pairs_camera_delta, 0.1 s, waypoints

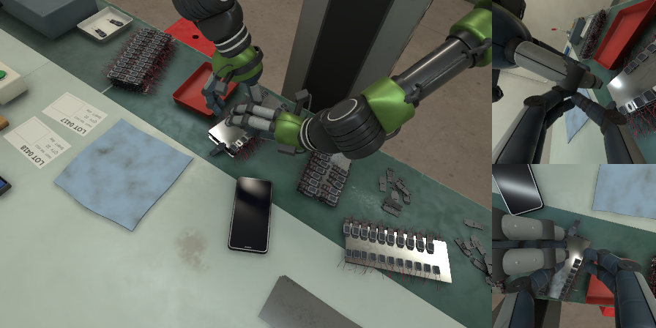R -32 -112 691, -15 56 81, -95 -31 4, 28, tips 0 -23 145, 12 22 146, -12 22 146. L -21 -86 661, -91 -25 33, 24 34 91, 0, tips 0 5 145, 12 -5 146, -12 -4 146. Camera 621, 9 -54 -84

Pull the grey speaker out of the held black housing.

R: position x=-7 y=+10 z=-2 rotation rx=-1.1 ry=-5.6 rz=-4.0 grip=-8 thumb thumb_x=+0 thumb_y=+6 thumb_z=-2 index index_x=+0 index_y=-4 index_z=-1 middle middle_x=+0 middle_y=-4 middle_z=-1 | L: position x=+37 y=+24 z=-17 rotation rx=-0.5 ry=+4.7 rz=-0.7 grip=+7 thumb thumb_x=+0 thumb_y=+8 thumb_z=+0 index index_x=+0 index_y=-7 index_z=+0 middle middle_x=+0 middle_y=-7 middle_z=+0
